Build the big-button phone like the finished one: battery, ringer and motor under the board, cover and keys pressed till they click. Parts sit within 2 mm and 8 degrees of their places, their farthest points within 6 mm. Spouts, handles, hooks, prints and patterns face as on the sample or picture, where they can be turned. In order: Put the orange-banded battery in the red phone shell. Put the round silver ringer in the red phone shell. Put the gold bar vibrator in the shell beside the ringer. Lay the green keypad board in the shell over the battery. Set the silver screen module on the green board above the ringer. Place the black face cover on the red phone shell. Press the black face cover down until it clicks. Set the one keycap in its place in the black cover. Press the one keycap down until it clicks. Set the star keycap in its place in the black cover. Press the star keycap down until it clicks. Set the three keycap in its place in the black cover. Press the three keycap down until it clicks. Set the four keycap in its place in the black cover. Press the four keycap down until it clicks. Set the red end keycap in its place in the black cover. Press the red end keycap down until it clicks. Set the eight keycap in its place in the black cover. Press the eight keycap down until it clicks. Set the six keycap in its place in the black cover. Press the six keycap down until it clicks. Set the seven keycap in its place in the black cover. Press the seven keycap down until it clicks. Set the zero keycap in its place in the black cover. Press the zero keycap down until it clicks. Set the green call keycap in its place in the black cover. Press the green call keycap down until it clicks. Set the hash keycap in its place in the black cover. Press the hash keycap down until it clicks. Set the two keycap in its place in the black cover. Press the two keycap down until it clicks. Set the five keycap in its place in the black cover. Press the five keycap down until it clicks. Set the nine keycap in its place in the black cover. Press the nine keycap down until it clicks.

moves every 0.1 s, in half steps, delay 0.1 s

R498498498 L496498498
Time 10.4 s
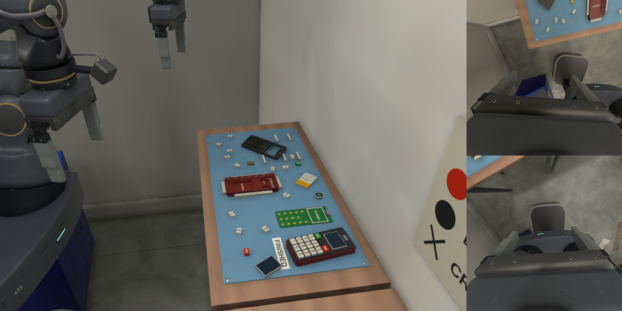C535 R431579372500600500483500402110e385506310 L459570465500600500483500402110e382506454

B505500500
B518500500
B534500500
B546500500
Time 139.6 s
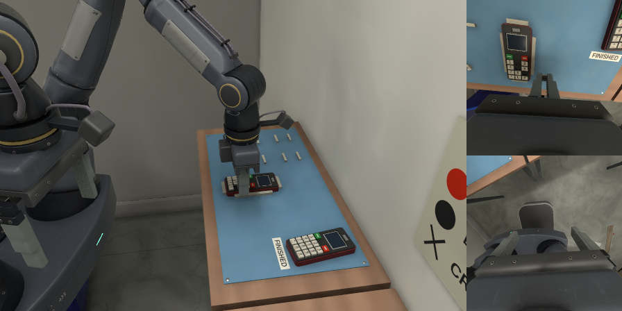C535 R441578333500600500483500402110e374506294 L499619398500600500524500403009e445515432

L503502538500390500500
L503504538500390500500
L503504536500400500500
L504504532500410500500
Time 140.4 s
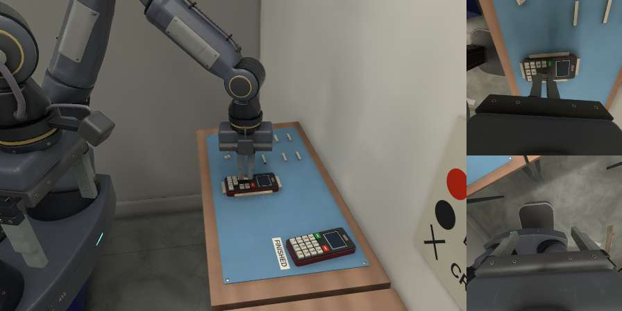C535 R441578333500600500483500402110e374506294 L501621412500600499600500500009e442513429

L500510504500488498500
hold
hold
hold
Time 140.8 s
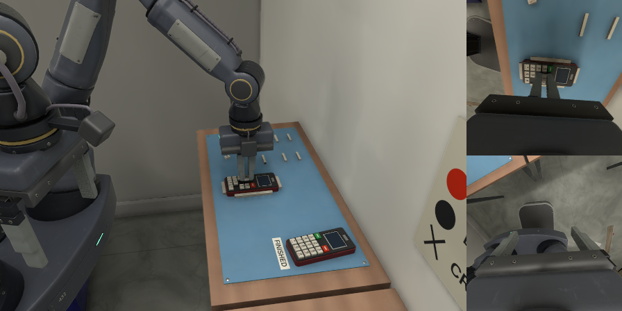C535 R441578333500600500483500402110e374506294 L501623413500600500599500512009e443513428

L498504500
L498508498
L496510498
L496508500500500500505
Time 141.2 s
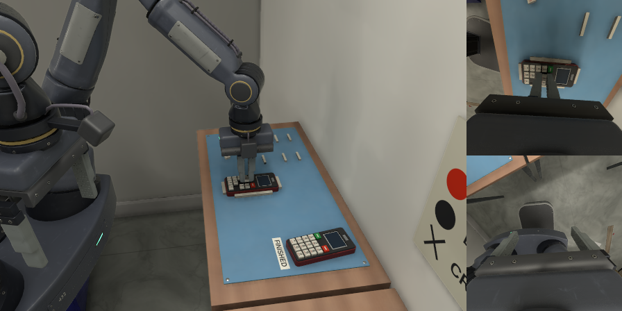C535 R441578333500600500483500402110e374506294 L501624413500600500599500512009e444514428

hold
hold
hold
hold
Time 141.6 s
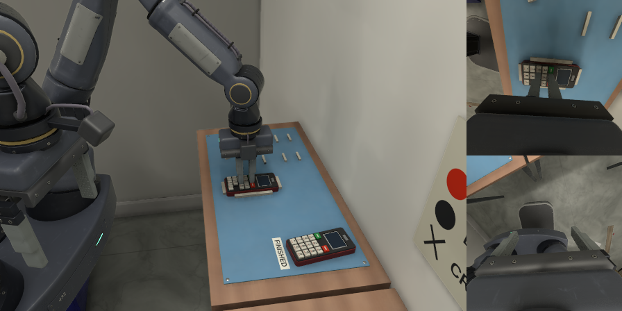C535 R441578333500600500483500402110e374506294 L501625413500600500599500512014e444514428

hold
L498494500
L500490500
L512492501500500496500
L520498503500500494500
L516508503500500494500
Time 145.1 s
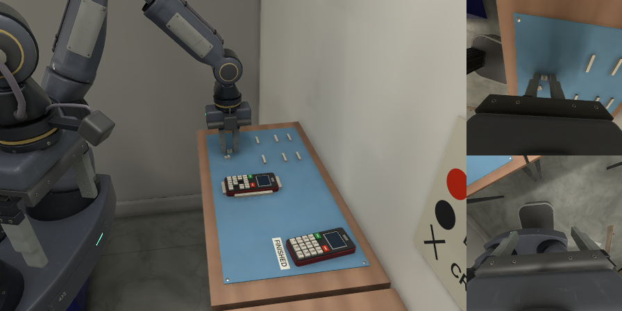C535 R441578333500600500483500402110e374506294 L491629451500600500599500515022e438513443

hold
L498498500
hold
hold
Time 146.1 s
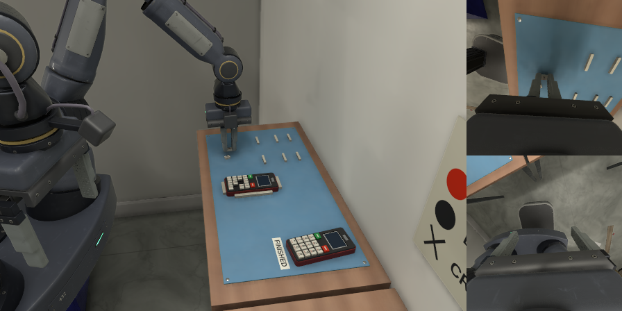C535 R441578333500600500483500402110e374506294 L491626451500600500599500515013e437513443

L502470476500530500500
L507482454500556500500
L511488435500576500500
L510490424500590500500
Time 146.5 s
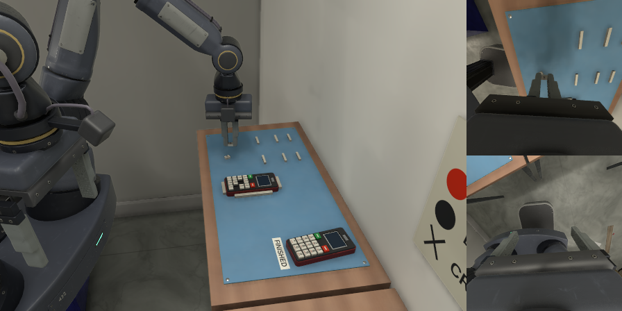C535 R441578333500600500483500402110e374506294 L493620444500600500599500486013e433510443

L512492419500596500500
L512498417500600500500
L512502417500600500500e527510494
L510506423500596500500e529514494
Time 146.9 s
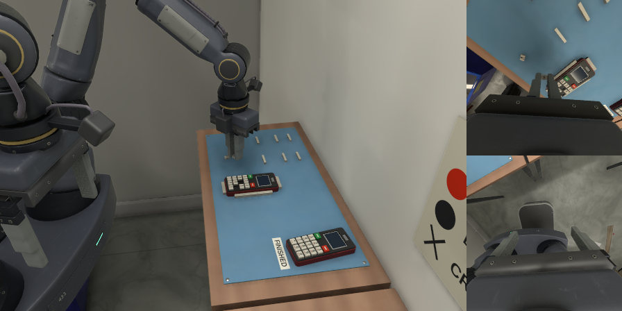C535 R441578333500600500483500402110e374506294 L495619427500600500567500426013e435511441

L509510428500588500500
L508514444498566500500
L505516464498544500500
L501512484500522500500
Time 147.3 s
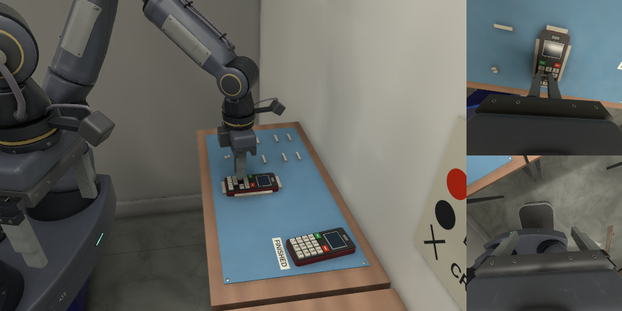C535 R441578333500600500483500402110e374506294 L498622414500600500518500402013e441514439

L498504494
hold
hold
hold
hold
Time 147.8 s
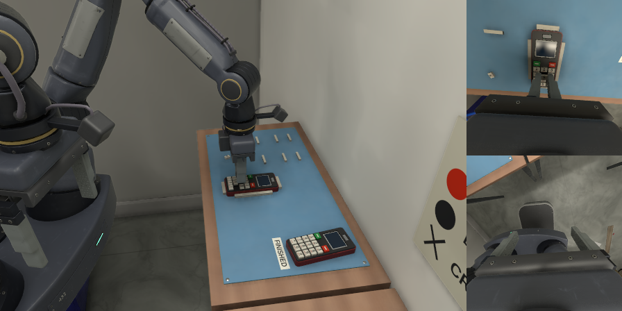C535 R441578333500600500483500402110e374506294 L498623413500600500512500401013e443515438

hold
L498500502
hold
L498498502
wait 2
L498504500
L498510500
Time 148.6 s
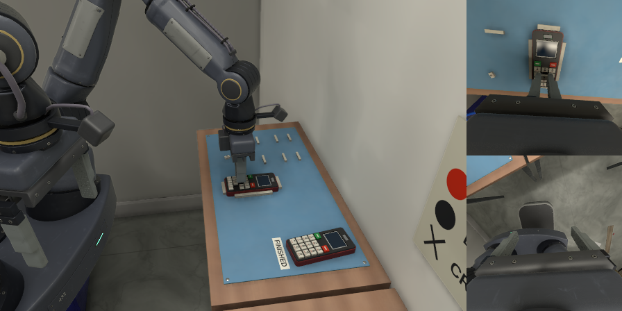C535 R441578333500600500483500402110e374506294 L498623413500600500512500401013e443515438

L498512500
L498508502500500500510
L498502502500500498505
L498500500
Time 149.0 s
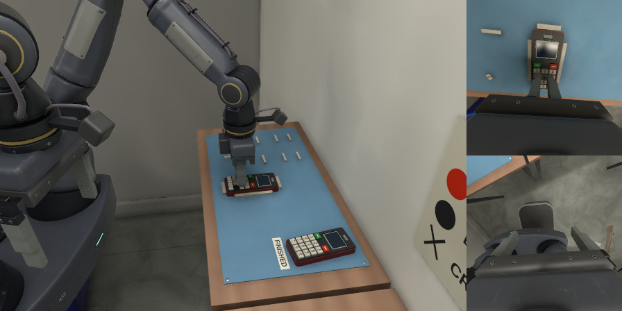C535 R441578333500600500483500402110e374506294 L498625413499600500512500401013e444515438

hold
hold
hold
hold
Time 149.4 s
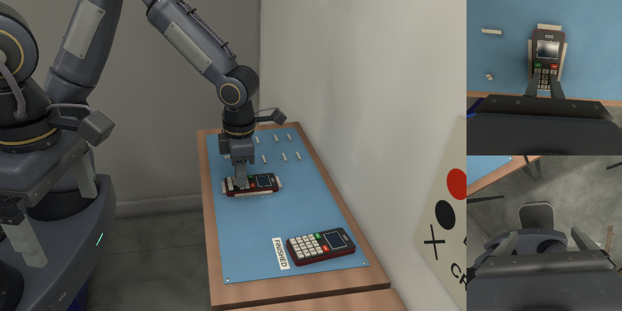C535 R441578333500600500483500402110e374506294 L498625413500600500512500401018e444515438

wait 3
L498494500
L498490498
L501492488496500500500
L502498476492500499500
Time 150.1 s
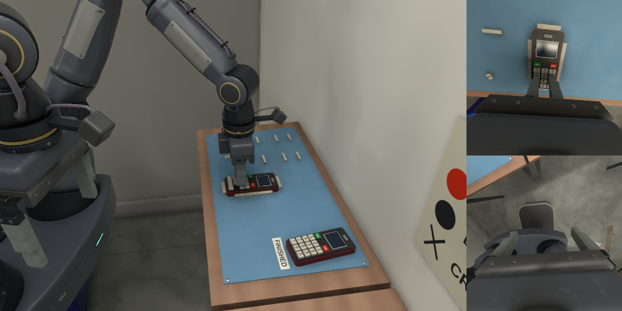C535 R441578333500600500483500402110e374506294 L498624413500600500512500401018e443515438

L501508482
L501516492
L498526500
L498536500
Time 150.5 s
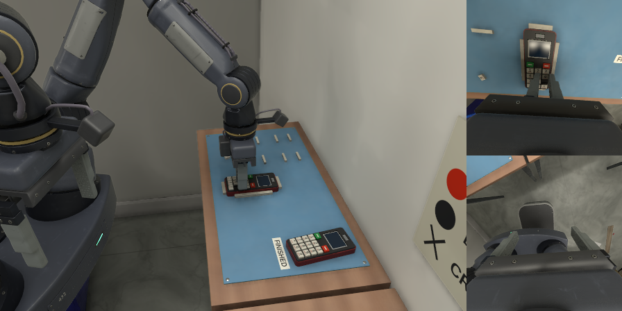C535 R441578333500600500483500402110e374506294 L498625410501600497512497401018e444516438

L498536500
hold
hold
hold
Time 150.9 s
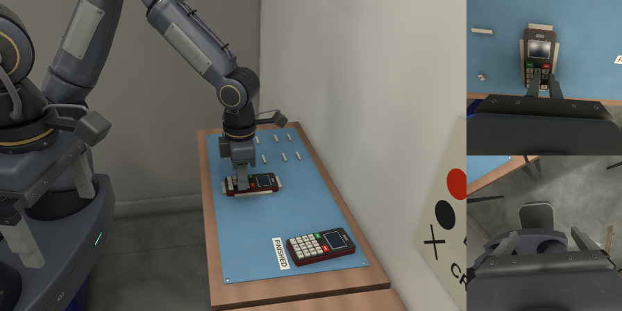C535 R440578333500600500483500402110e374506294 L498625409501600498512498401018e445516437

L498508502
L496482504496498502500
L492470522496492500500
L485466545498486498500
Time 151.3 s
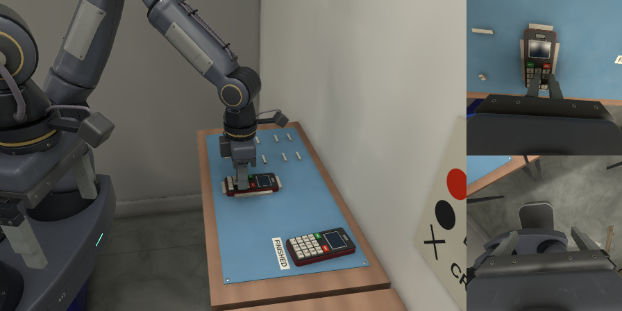C535 R441579333500600500483500402110e374506294 L498625410500600498512498401018e444516438

L476478578502476500500
L473486600502466500500
L472496610502462500500
L472506606504464500500
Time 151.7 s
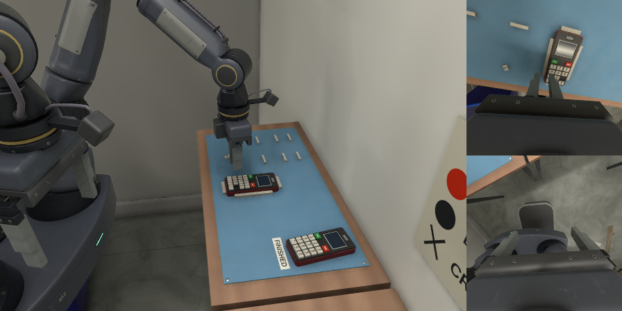C535 R441578333500600500483500402110e374506294 L495620424501600498528498404018e436512443

L475520588504470502500
L483528565502478502500
L489522535
L495508510502496500500
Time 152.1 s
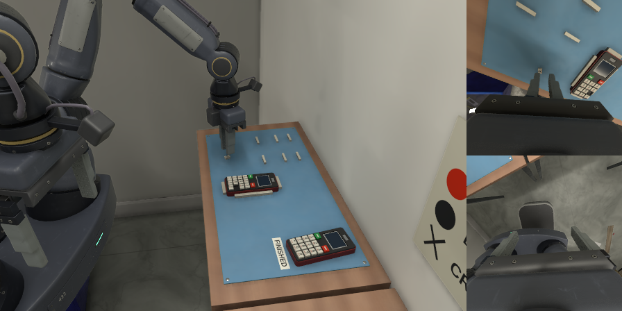C535 R441578333500600500483500402110e374506294 L490623442500600499548499413018e432512447

hold
L498498498
L498500500
L500510500
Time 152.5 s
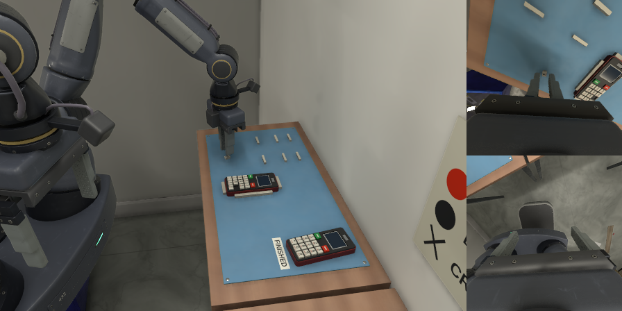C535 R441578333500600500483500402110e374506294 L490624444500600500550500413018e433512447

L498522498
L498524500
L498518500
hold
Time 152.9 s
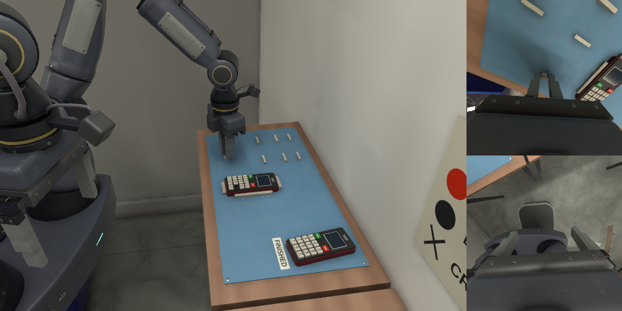C535 R441578333500600500483500402110e374506294 L490628443500600500550500413018e435513447

hold
hold
L498498500500500500489
hold
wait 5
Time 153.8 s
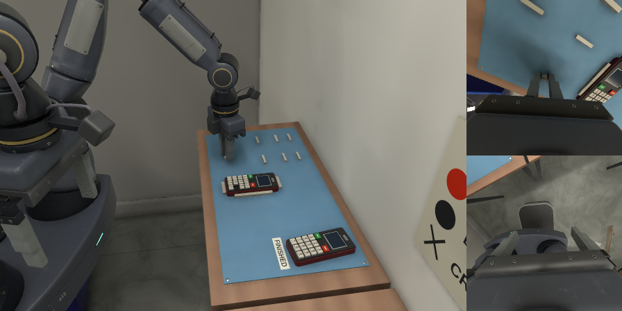C535 R441578333500600500483500402110e374506294 L490629444500600500550500413018e436513447

hold
hold
hold
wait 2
L498474500
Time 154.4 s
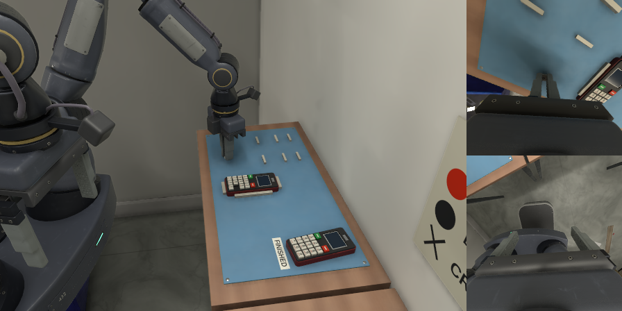C535 R441578333500600500483500402110e374506294 L490629444500600500550500413009e436513447

L498452498500502500500
L501454492500514498500
L501472482500528500500
L502486468500552500500
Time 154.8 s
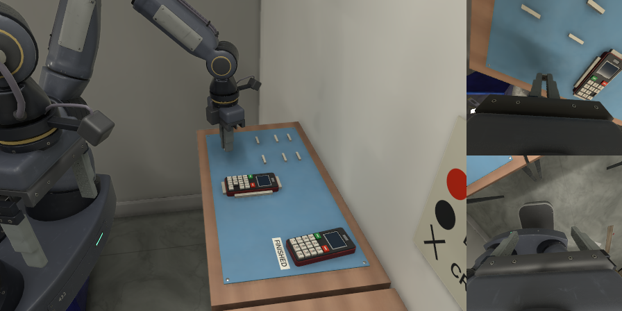C535 R441578333500600500483500402110e374506294 L490622443500600500544500410009e431511447

L505490454500574500500
L506492442500590500500
L507492436500602500500
L507494434500606500500
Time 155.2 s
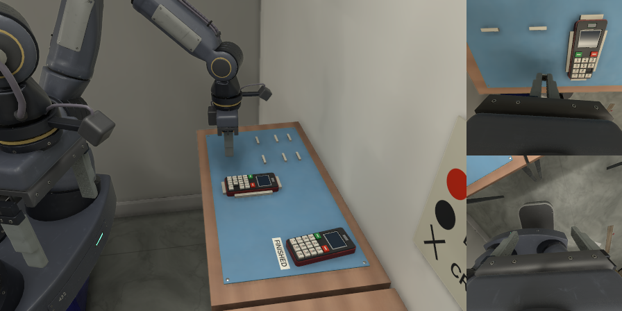C535 R441578333500600500483500402110e374506294 L492620433500600500491500400009e432512447

L509496434500606500500
L509500434500606500500
L507504436500606500500
L506508440500600500500
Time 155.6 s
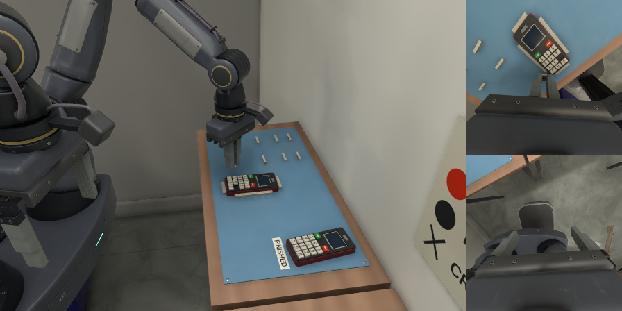C535 R441578333500600500483500402110e374506294 L494620419500600500426500433009e436513446

L506508444498588500500
L505512460500564500500
L502514476500542500500
L499510488500520500500
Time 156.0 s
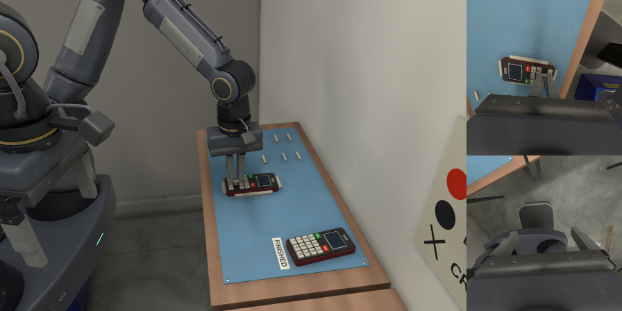C535 R441578333500600500483500402110e374506294 L495622410500600500401500483009e442516445

hold
hold
hold
L500504502
L500510502
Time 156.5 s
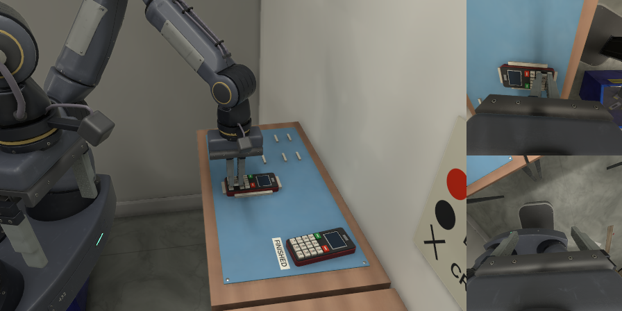C535 R441578333500600500483500402110e374506294 L495623409500600500401500488009e444517444

L498512500500502500500
L498508500500502500505
hold
hold
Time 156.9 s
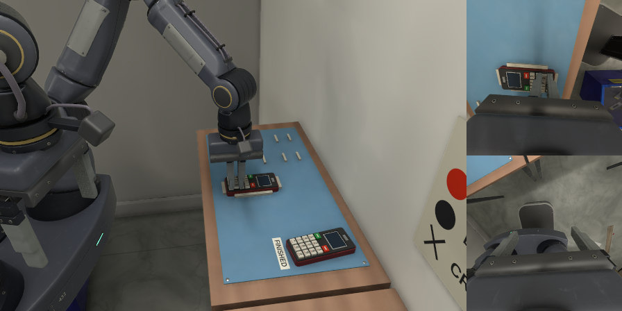C535 R441578333500600500483500402110e374506294 L495625409500600500401500489009e445518444

hold
L498500500
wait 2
L498494500
L496490500
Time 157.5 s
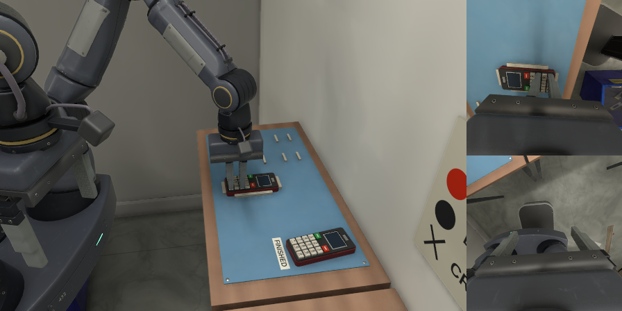C535 R441578333500600500483500402110e374506294 L495625409500600500401500489014e445518444

L486492499500500502500
L476500498500500506500
L482508499
L492516499
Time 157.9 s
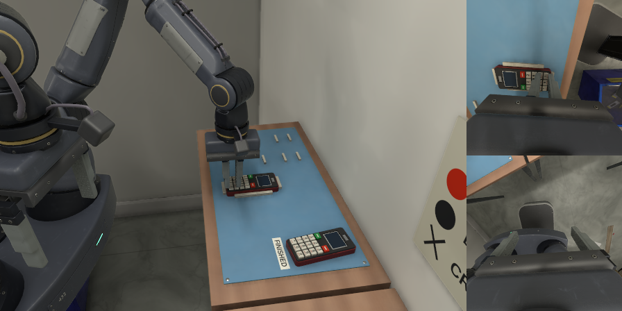C535 R441578333500600500483500402110e374506294 L493625408497600500401497489014e444517444

L498524500
L496536500e524518504
L496536500e524518504
Le522516502
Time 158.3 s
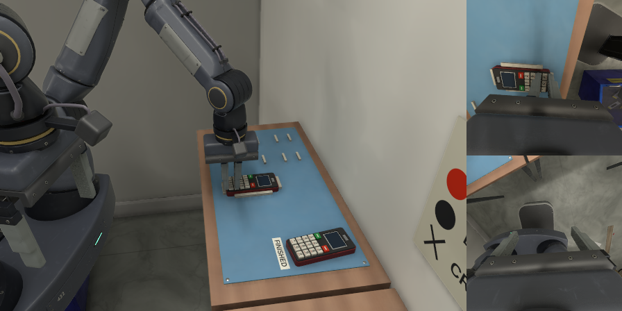C535 R440578333500600500483500402110e374506294 L492625408499600500401499489013e445518445

L496536502498500506500
hold
hold
L496502502
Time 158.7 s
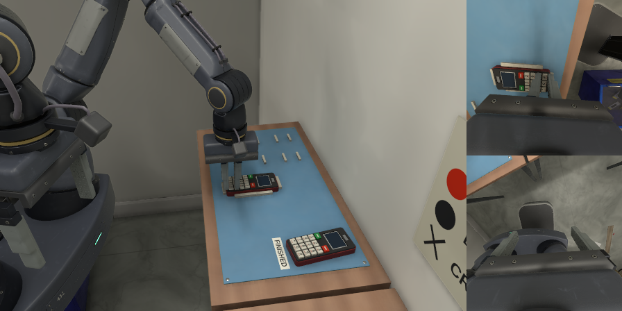C535 R440578333500600500483500402110e374506294 L492625408499600500401499489013e445518445

L492470499500500504514
L472444498
L444428494498500498534
L419420490
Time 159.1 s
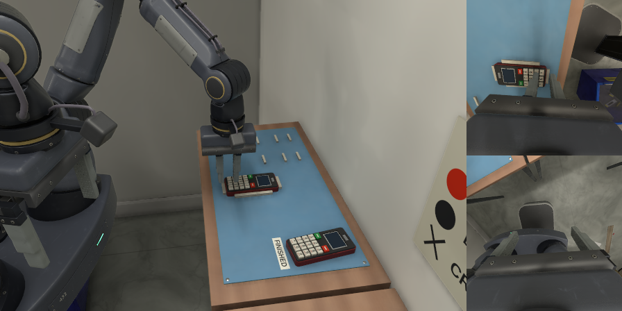C535 R441578333500600500483500402110e374506294 L489618408497600500401497489029e441516446

L409416489500500496523
L421426490
L436442493
L464468495500500500500
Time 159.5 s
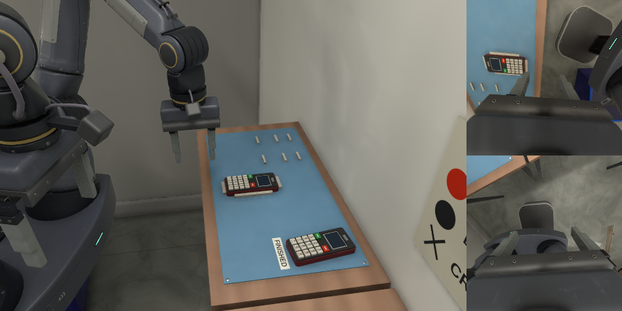C535 R440578333500600500483500402110e374506294 L473603406500600500401500489060e420507448

hold
hold
hold
hold
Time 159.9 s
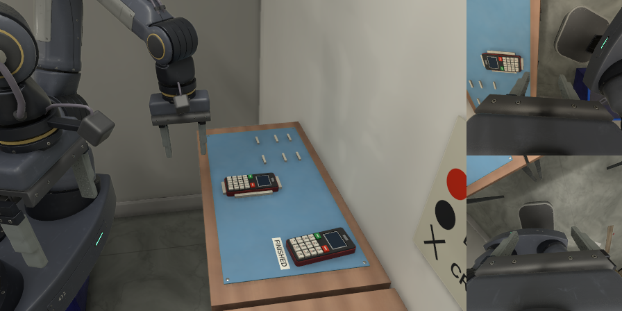C535 R441578333500600500483500402110e374506294 L470600406500600500401500489060e414506449

hold
hold
hold
hold
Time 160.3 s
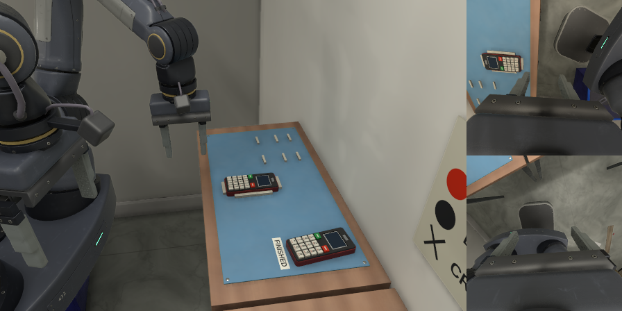C535 R441578333500600500483500402110e374506294 L470600406500600500401500489060e415506449

hold
hold
hold
hold
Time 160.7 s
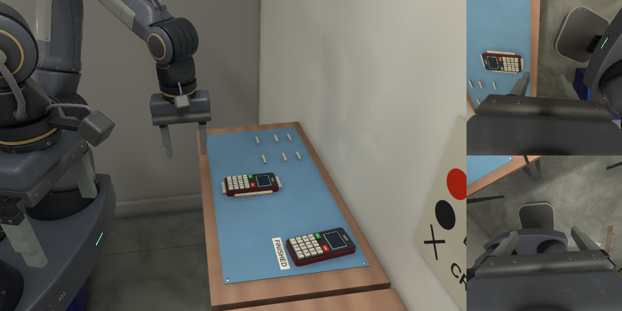C535 R441578333500600500483500402110e374506294 L470600406500600500401500489060e415506449

done
